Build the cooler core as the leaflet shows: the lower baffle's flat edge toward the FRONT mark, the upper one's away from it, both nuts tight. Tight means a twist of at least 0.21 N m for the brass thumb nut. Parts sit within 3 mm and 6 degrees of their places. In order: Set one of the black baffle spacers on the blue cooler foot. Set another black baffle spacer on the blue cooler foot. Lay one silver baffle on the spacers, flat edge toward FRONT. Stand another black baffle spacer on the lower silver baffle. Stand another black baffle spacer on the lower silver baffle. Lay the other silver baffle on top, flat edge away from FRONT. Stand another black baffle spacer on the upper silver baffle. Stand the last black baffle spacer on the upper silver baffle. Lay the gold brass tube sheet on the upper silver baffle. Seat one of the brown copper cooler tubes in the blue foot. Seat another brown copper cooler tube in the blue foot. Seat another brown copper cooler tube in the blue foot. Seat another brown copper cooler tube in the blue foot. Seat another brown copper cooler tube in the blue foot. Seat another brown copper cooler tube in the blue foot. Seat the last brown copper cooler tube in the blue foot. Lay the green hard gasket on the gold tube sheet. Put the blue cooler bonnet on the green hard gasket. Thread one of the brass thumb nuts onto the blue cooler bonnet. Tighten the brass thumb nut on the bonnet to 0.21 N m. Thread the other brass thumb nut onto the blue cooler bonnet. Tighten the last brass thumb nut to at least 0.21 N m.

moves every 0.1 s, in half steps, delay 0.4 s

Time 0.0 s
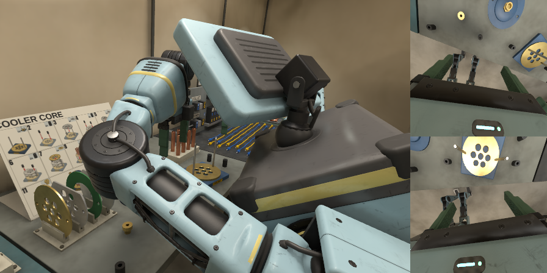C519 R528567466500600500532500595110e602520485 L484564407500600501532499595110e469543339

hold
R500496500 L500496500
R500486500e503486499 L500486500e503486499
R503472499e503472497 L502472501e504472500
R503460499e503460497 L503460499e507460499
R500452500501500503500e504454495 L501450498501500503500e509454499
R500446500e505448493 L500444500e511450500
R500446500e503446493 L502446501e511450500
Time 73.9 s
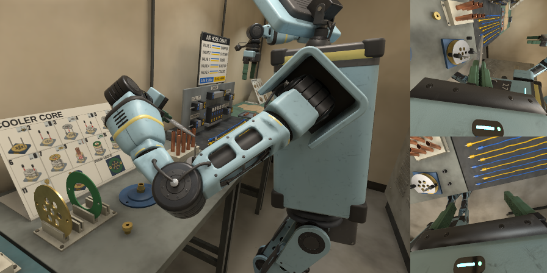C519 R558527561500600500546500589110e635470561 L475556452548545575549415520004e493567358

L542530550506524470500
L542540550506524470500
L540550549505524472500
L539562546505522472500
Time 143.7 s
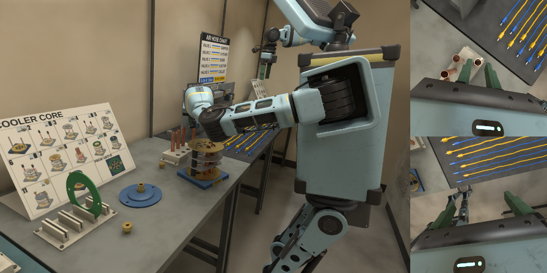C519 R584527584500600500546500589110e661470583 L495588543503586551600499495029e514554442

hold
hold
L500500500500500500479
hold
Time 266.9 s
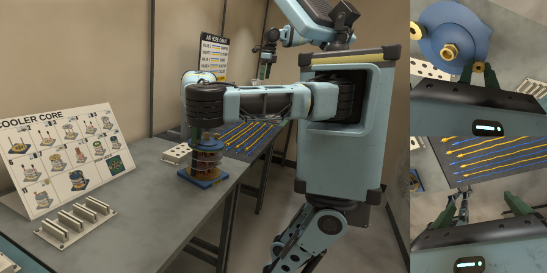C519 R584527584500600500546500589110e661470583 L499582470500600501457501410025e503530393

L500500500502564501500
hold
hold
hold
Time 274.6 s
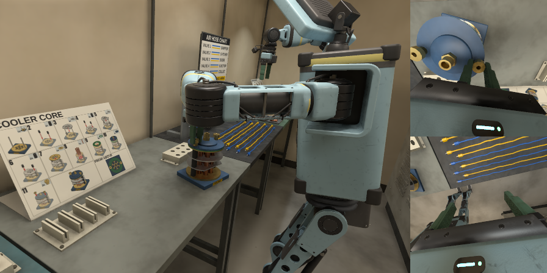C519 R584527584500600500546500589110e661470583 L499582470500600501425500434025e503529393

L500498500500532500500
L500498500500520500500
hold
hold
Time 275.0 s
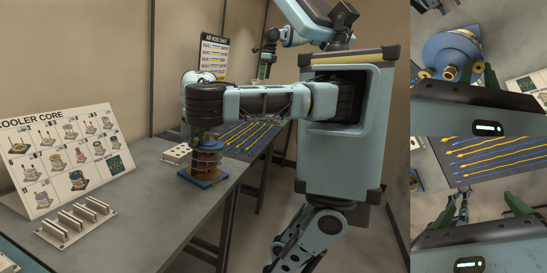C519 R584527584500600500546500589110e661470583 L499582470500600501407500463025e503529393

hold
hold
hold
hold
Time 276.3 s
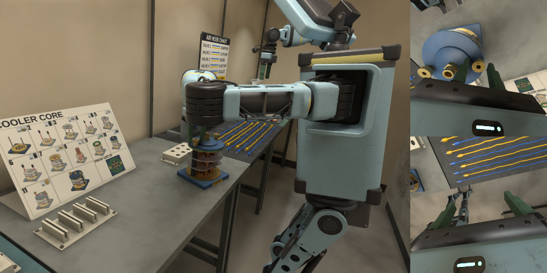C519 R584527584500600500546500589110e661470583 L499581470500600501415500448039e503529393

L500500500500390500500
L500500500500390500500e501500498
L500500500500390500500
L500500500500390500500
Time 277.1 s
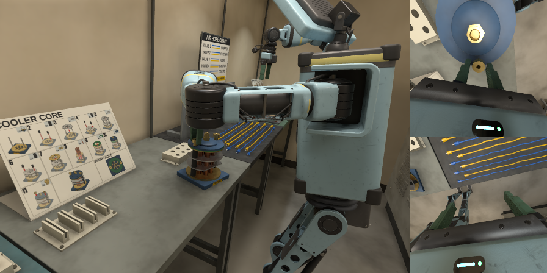C519 R584527584500600500546500589110e661470583 L498582470500600501558501419035e503530393

L500502500500392500500
L500500500500392500500e499502497
L500500500501390498500
L500500500500390500500
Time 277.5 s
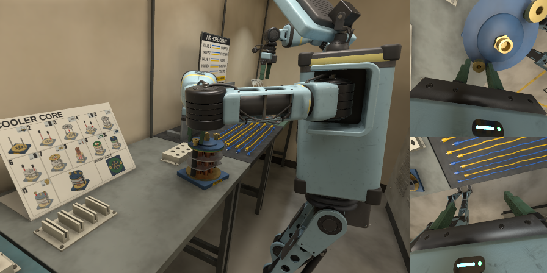C519 R584527584500600500546500589110e661470583 L499581470500600501599501488035e503531392

L500500500500390500500
L500500500502390501500e501502498
L500500500502392501500
L500500500500390500500
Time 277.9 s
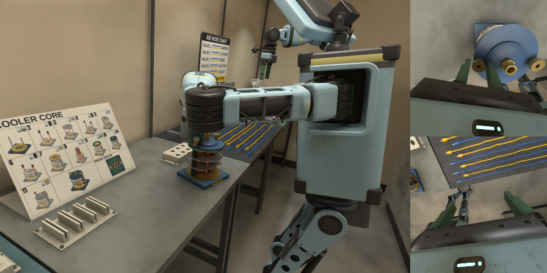C519 R584527584500600500546500589110e661470583 L499582470500600501577499564035e503532393

L500500500501390498500
L500500500501392498500e500502500
L500500500500392500500
L500500500500390500500
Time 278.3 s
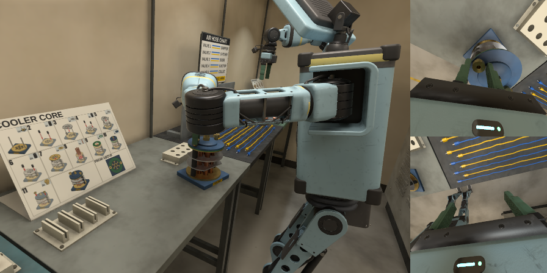C519 R584527584500600500546500589110e661470583 L499582470499600502505498600035e503533392

L500500500500398500500
L500500500500436500500
hold
hold
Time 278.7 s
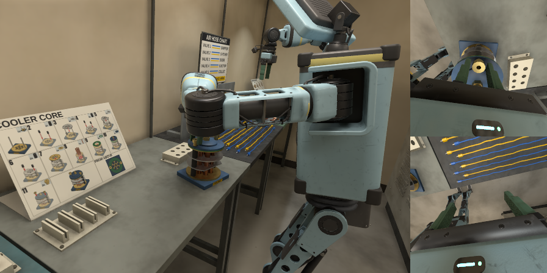C519 R584527584500600500546500589110e661470583 L499582470499600501431499572035e503534393

hold
L500500500500500500500
L500500500500508500479
L500500500500546500500e501492498
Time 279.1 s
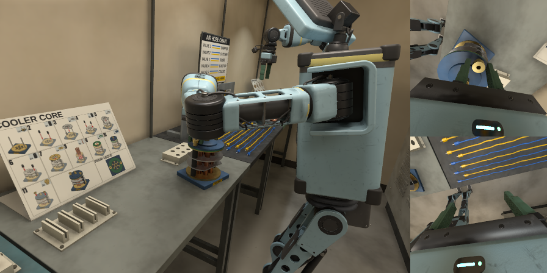C519 R584527584500600500546500589110e661470583 L499582470499600501405499530035e503536393

L500502500500586500500
L500502500500606500500
L500502500500608500500
L500502500500608500500e498490499
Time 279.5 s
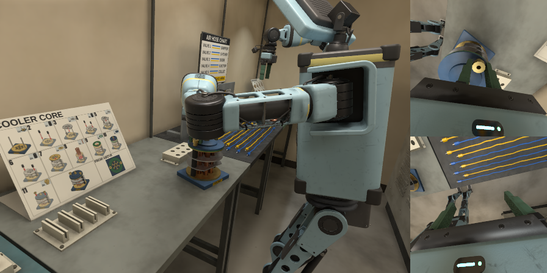C519 R584527584500600500546500589110e661470583 L499582470499600501407499537027e503536393

L500502500500610500500
L500502500500610500500
L500502500499610502500
L500502500499610502500
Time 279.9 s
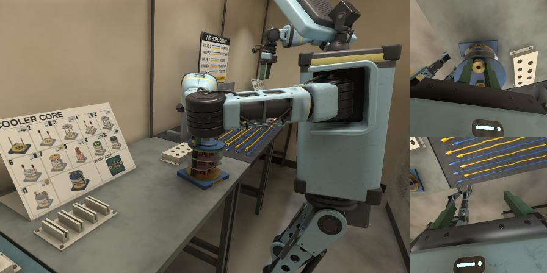C519 R584527584500600500546500589110e661470583 L499582470500600501459499591026e503535393

L500502500500608500500e499490497
L500502500500610500500
L501502498500608500500
L501502498500608500500
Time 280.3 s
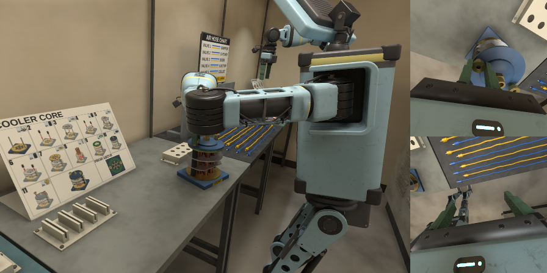C519 R584527584500600500546500589110e661470583 L499582470499600501539499592026e503533393

L500502500499610502500
L500502500499610502500e497490501
L500502500499604502500
L500502500500580500500
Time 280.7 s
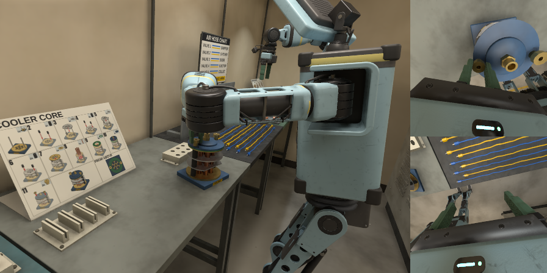C519 R584527584500600500546500589110e661470583 L499582470500600502594499534026e503532392

L501502498500552500500
L500502500500538500500
L500502500500536500500
L500502500499536502500
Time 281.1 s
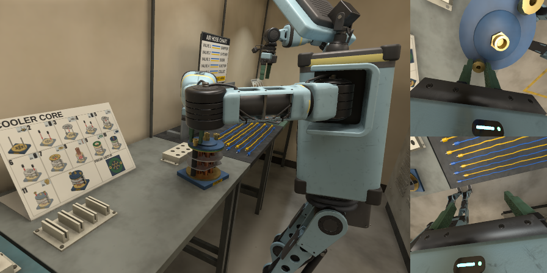C519 R584527584500600500546500589110e661470583 L499582470500600502591501458026e503531393

L500502500499536502500
L500502500500536500500
L500502500500536500500
L498502499500536500500
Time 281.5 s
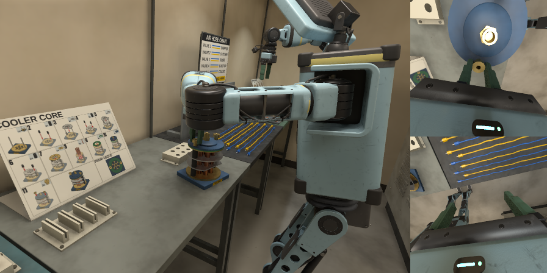C519 R584527584500600500546500589110e661470583 L499582470500600501574501433026e503531393

L498502499500536500500e501492498
L498502499500536500500
L500502500500540500500
L500502500500566500500
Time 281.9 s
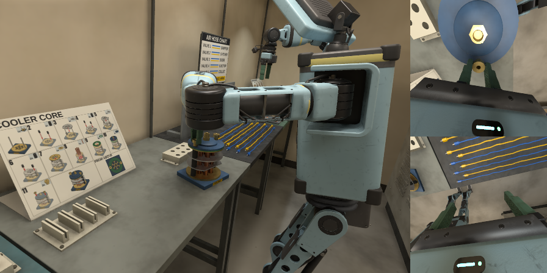C519 R584527584500600500546500589110e661470583 L499582470500600501553501415026e503531393

L498502499500594500500
L498502499500606500500
L498502499500608500500e498494499
L498502499499610502500
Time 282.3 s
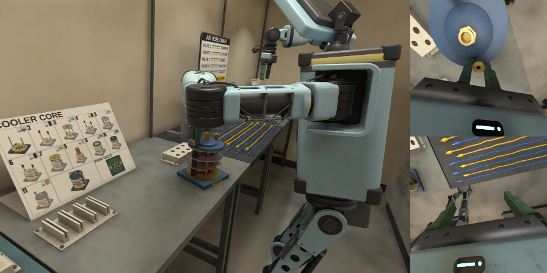C519 R584527584500600500546500589110e661470583 L499582470500600501524501403026e503530393

L500502500499604502500
L500502500500580500500
L500502500500552500500
L500502500500538500500
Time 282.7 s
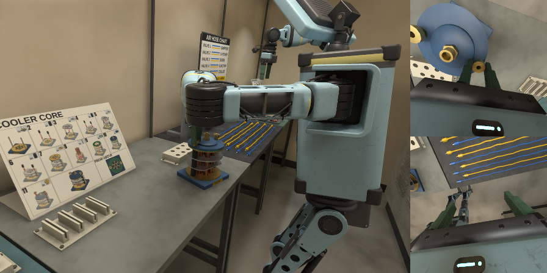C519 R584527584500600500546500589110e661470583 L499582470500600501448501415026e503529393

L500502500500536500500
L500502500500536500500e500494500
L500502500500532500500
L500502500500520500500
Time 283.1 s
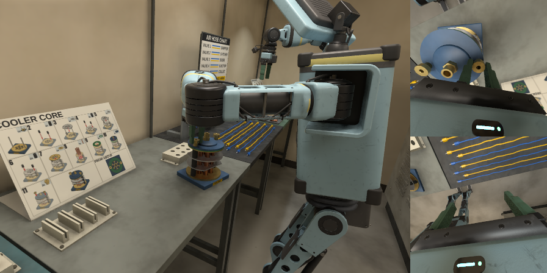C519 R584527584500600500546500589110e661470583 L499582470500600501412500453026e503529392

hold
hold
L500502500500500500500
hold
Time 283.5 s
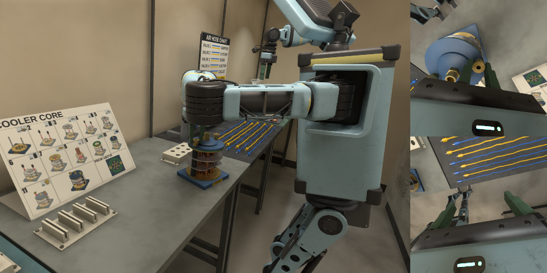C519 R584527584500600500546500589110e661470583 L499582470500600501403500476026e503528392

L500502500500478500514
L500502500500436500509
L500502500500404500500
L500498500500390500500e500500500
L500498500500390500500
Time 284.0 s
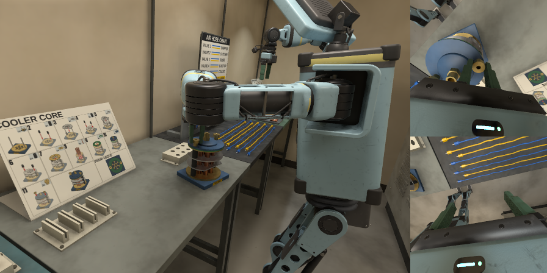C519 R584527584500600500546500589110e661470583 L499582470500600501402500478026e503528392

L500498500500390500500
L500502500500390500500
L499500502500392500500e500500500
L500500500500390500500
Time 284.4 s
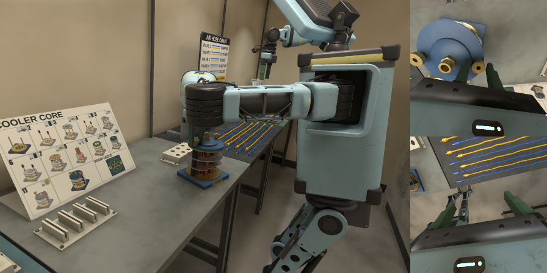C519 R584527584500600500546500589110e661470583 L499582470500600501433501425035e503529392

L500500500500390500500
L500502500500390500500
L500500500501390498500e500502500
L500500500501392498500
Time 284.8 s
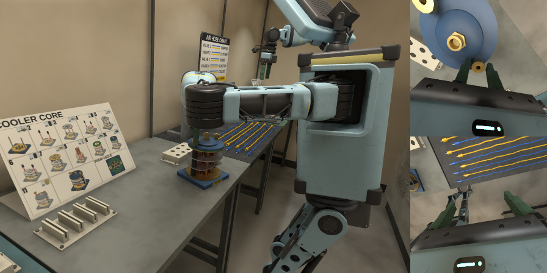C519 R584527584500600500546500589110e661470583 L499582470500600501509501400035e503530393

L500500500500390500500
L500500500500390500500
L500500500500390500500e500502500
L500500500500390500500
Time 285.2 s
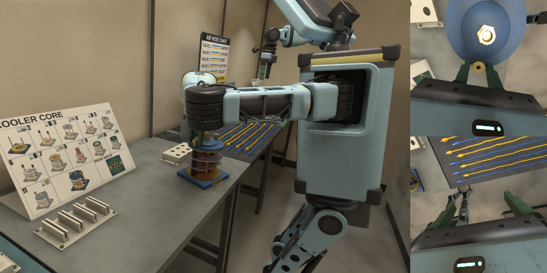C519 R584527584500600500546500589110e661470583 L499582470500600501579501439035e503531392

L500500500500392500500
L500500500501392498500
L500500500501390498500e502502501
L500500500500390500500
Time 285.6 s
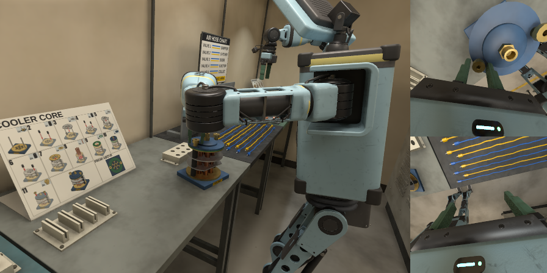C519 R584527584500600500546500589110e661470583 L499582470500600501599500517035e503532392

L500500500500390500500
L502502501500392500500
L500500500500392500500e500502500
L500500500500392500500
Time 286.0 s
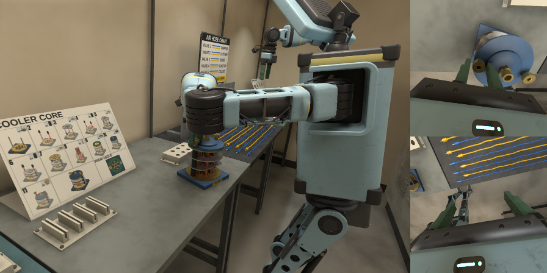C519 R584527584500600500546500589110e661470583 L499582470500600501555499583035e503533392

L500500500500390500500
L500502500502390501500
L500500500502390501500e500504500
L500500500501412498500
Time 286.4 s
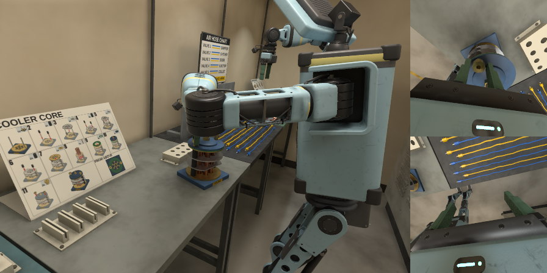C519 R584527584500600500546500589110e661470583 L499582470499600501477499597035e503534393

L500500500501454498500
L500500500500488500500
hold
hold
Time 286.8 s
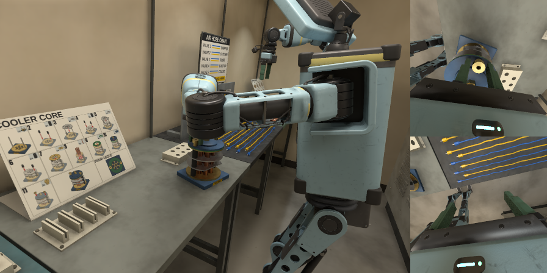C519 R584527584500600500546500589110e661470583 L499582470499600501413498549035e503535393

hold
hold
L500502500
hold
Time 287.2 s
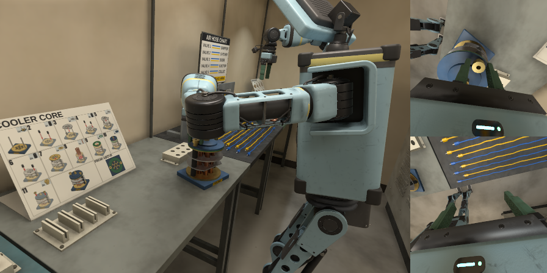C519 R584527584500600500546500589110e661470583 L499582470499600501405499530035e503536393

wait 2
L500500500500544500479
L500500500500588500500
L500500500500604500500e498490499
L500500500499606502500
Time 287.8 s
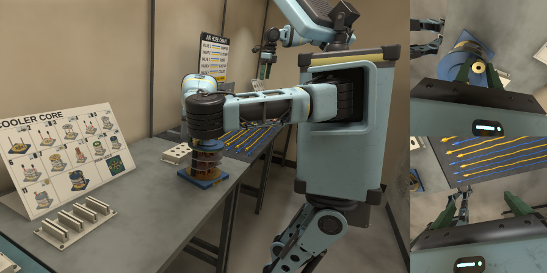C519 R584527584500600500546500589110e661470583 L499582470499600501405499531035e503536393

L500500500499606502500
L500500500500604500500
L500500500500604500500
L500500500500606500500e499488502
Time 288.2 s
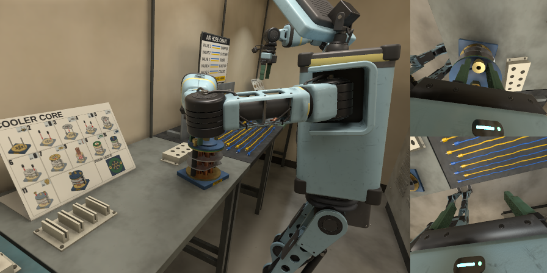C519 R584527584500600500546500589110e661470583 L499583470499600501440499580035e503535393

L500500500500606500500
L500500500500600500500
L500500500499574502500
L500500500499548502500
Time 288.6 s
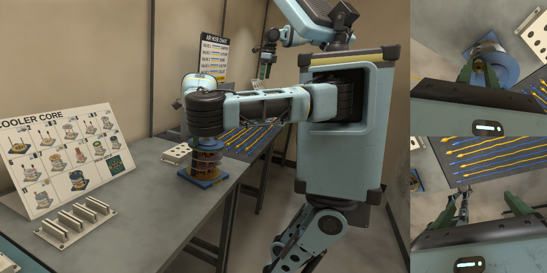C519 R584527584500600500546500589110e661470583 L499583470499600502515498599027e503534392

L500500500500538500500
L500500500500536500500
L500500500499534502500
L500500500499534502500
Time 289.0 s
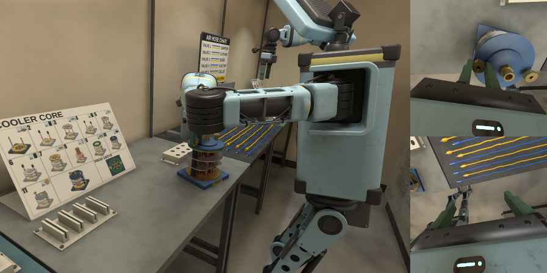C519 R584527584500600500546500589110e661470583 L499583470500600502571499571027e503533392

L500500500500534500500
L500500500500536500500e499490502
L500500500499534502500
L500500500499534502500
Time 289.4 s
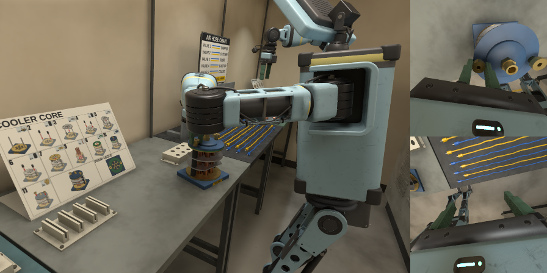C519 R584527584500600500546500589110e661470583 L499583470500600502587499550027e503533392

L500500500500534500500
L500500500499534502500
L500500500499534502500
L500500500500536500500
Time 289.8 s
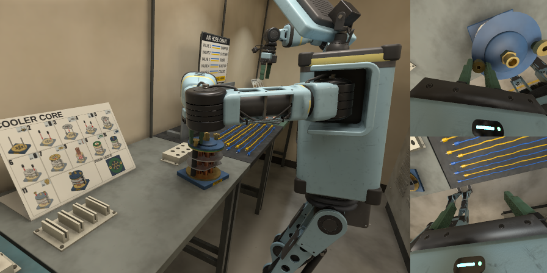C519 R584527584500600500546500589110e661470583 L499583470500600502597500525027e503531392

L500500500500536500500
L500500500499534502500
L500500500499534502500
L500500500500534500500
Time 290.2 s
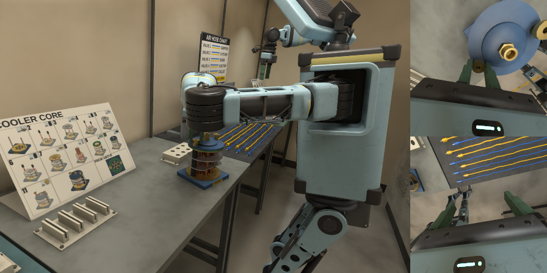C519 R584527584500600500546500589110e661470583 L499583470500600502600500499027e503531392

L500500500500534500500
L500500500499534502500
L500500500499536502500
L500500500500536500500
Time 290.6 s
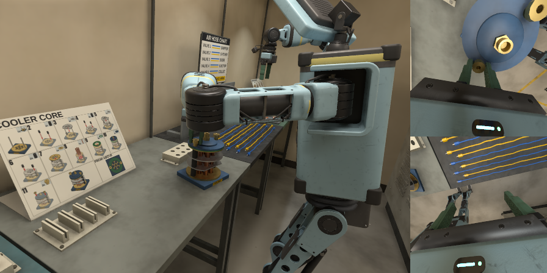C519 R584527584500600500546500589110e661470583 L499583470500600502596500473027e503531392

L500500500500534500500e498492499
L500500500500538500500
L500500500500564500500
L500500500500586500500
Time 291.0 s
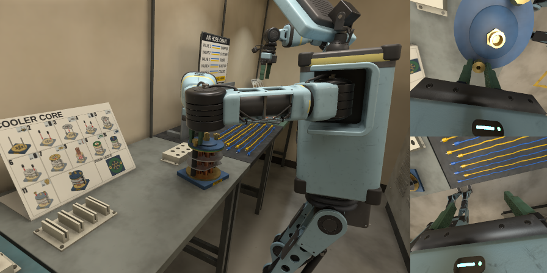C519 R584527584500600500546500589110e661470583 L499583470500600501586501448027e503531393

L500500500500572500500
L500500500500548500500
L500500500500538500500
L500500500500536500500
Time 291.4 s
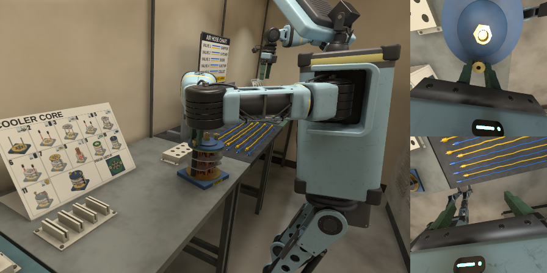C519 R584527584500600500546500589110e661470583 L499583470500600501558501419027e503530393

L500500500500534500500
L500500500500538500500e500490500
L500500500499564502500
L500500500499584502500
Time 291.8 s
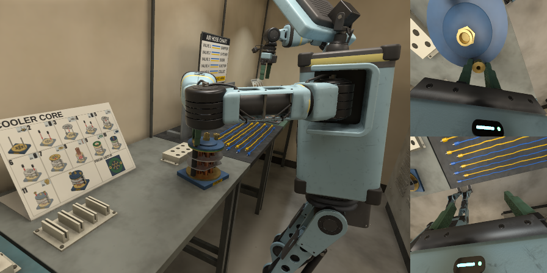C519 R584527584500600500546500589110e661470583 L499583470500600501524501403027e503531393

L500500500500566500500
L500500500500488500500
hold
hold
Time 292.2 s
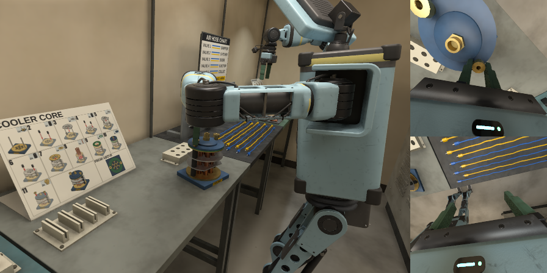C519 R584527584500600500546500589110e661470583 L499583470500600501483501401027e503529393

hold
hold
L500500500500528500500
L500500500500550500500
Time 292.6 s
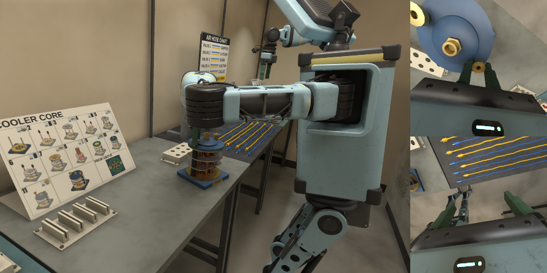C519 R584527584500600500546500589110e661470583 L499583470500600501480501402027e503530393

L500500500500538500500
hold
hold
L500500500500526500500
L500500500500552500500e500492500
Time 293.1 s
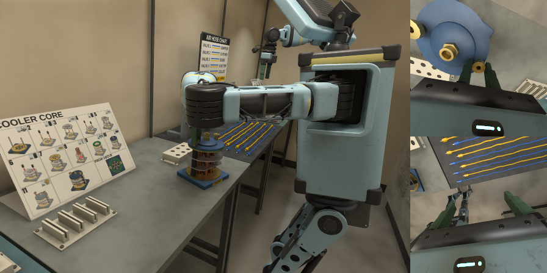C519 R584527584500600500546500589110e661470583 L499583470500600501459501409027e503530393

L500500500500562500500
L500500500500558500500
L500500500500538500500
hold
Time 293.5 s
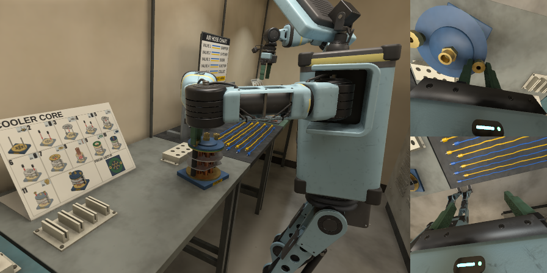C519 R584527584500600500546500589110e661470583 L499583470500600501445501416027e503530393

hold
hold
L500500500500524500500
L500500500500550500500
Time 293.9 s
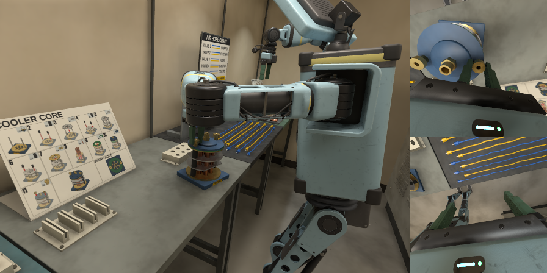C519 R584527584500600500546500589110e661470583 L499583470500600501421500439027e503529393

L500500500500558500500
L500500500500554500500
L500500500500534500500
L500500500500514500500
